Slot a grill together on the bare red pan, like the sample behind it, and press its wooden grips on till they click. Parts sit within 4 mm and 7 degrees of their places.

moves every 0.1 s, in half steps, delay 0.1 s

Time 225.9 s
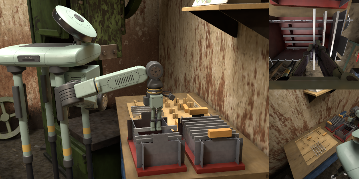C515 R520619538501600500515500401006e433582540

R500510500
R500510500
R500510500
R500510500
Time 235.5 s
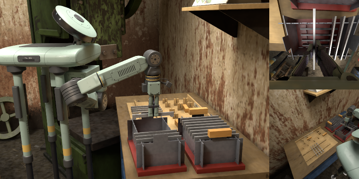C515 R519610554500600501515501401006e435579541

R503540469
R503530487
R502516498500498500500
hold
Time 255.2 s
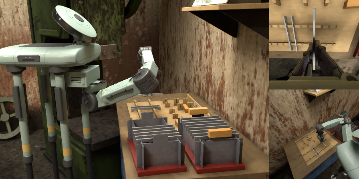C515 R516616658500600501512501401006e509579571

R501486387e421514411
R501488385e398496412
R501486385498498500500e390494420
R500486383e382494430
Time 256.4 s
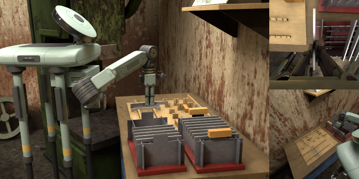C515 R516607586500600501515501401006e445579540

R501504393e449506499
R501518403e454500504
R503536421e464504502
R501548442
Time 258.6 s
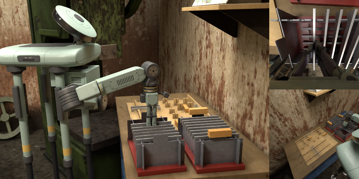C515 R517623561500600500515500401006e432586539

R500508500
hold
R500502500
hold
hold
R500500500
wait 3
R500500500500500500510
R500500500500500500509
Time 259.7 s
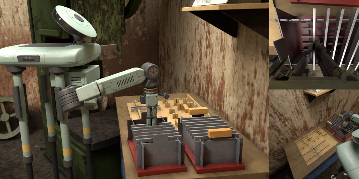C515 R517624561500600500515500401006e432586538

hold
hold
R500494500
R500478500
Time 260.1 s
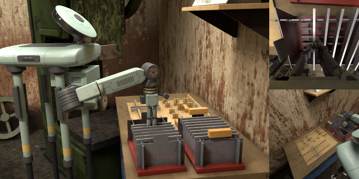C515 R517624561500600500515500401015e432586539

R499454506
R500426518
R501418539500500500506
R499434570
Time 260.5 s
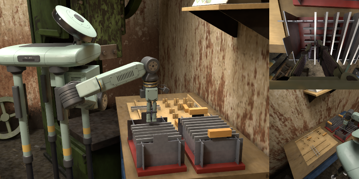C515 R517615562500600500515500401015e433581540

R499466595e533472509
R499498605e543492501
R498518609500502502500e549496499
R498528609
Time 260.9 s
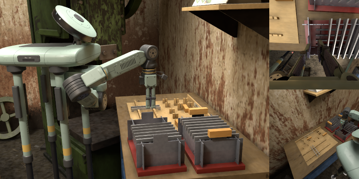C515 R517606580500600500515500401021e440575542

R498534609e553488507
R497536607e569500505
R499536607502502500500e576496510
R499534607e589502513
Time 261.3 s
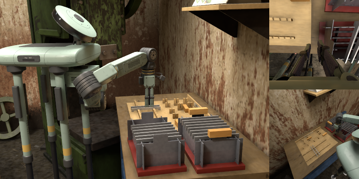C515 R516613603500600499514499401021e452573544

R498534611e605510520
R499534607e611514528
R498536609e619520539
R499534607502502500500e620520549
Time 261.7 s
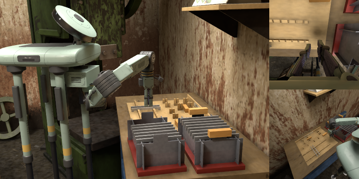C515 R516620626500600499513499401021e473573548

R498534609e620522561
R500534609e619526574
R498534609e605518583
R498534609e592510590
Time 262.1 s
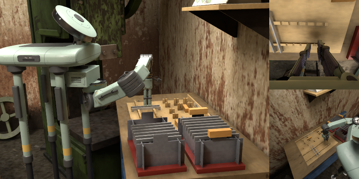C515 R515627649500600499512499401021e499577561

R499532605502502500500e585518596
R499532605e573514598
R501534604e564516601
R501532596e557530598
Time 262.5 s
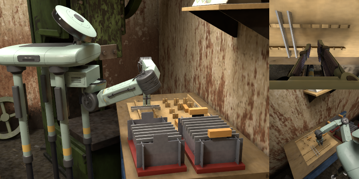C515 R515635675499600499511499401021e520580588

R499528580e543528581
R500522555e525516556
R501512531
R502504510
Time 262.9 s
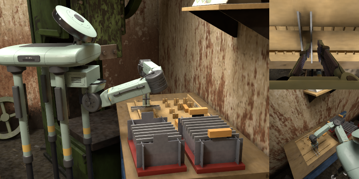C515 R514640689499600499511499401021e527584600

hold
R500500500500502500500
R500500500
hold
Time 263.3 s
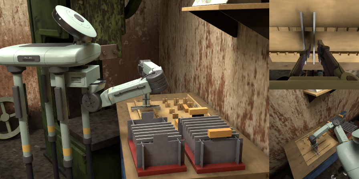C515 R515641690500600500511500401021e527584601

R500506500
R500520500
R498530500
R500532500
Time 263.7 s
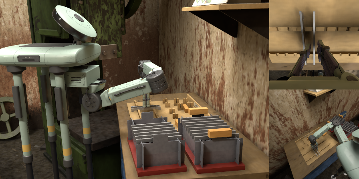C515 R515642690500600500510500401021e527585601

R500524500
hold
hold
R500500500500500500479
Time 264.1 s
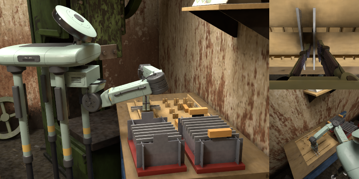C515 R514648690500600499511500401021e528587601

hold
hold
hold
hold
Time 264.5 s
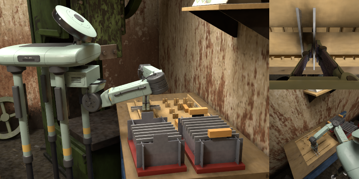C515 R514648690500600499511500401006e528587601

hold
hold
hold
hold
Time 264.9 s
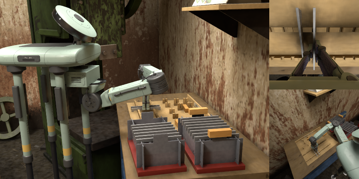C515 R514648690500600499511500401006e528587601

hold
R500482500
R500460498
R501432494
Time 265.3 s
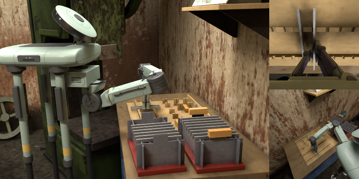C515 R514644690500600500510500401006e527585601

R500412484
R500406465e478470468
R499412443e474480448
R501430422
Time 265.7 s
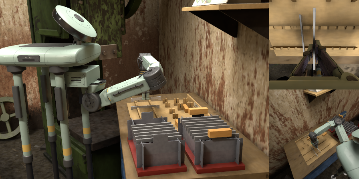C515 R514627685500600500511500401006e524580597

R500448410
R500464402498498500500
R501474395
R501482393e440514407
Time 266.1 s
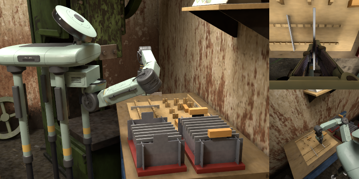C515 R515617666500600500511500401006e516579581

R500484391e423504404
R500484391500498500500e403492407
R500486391e404500417
R501486393e400500428
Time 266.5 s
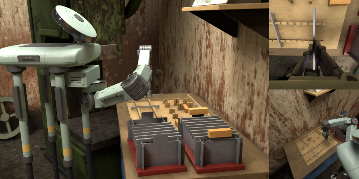C515 R515613643500600501512501401006e500581561

R501486393e391494436
R501484393498498500500e380480449
R502482391e382484457
R501484393e391488471
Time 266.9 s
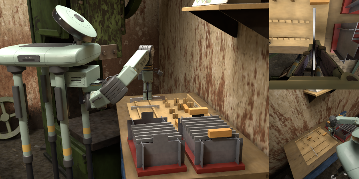C515 R515610620500600501513501401006e477580547

R501484393e395488480
R501484393498498500500e407494486
R501484393e418496492
R503492393e423496497
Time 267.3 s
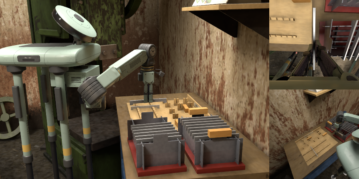C515 R515607598500600501514501401006e455578541

R503498393e425490503
R501512403e441502501
R500526418498498500500e451504501
R502542438e460502503
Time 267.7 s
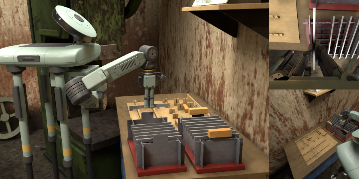C515 R515609575499600500515501401006e438578541

R503552456e469512497
R501546479
R501534494
R500516500
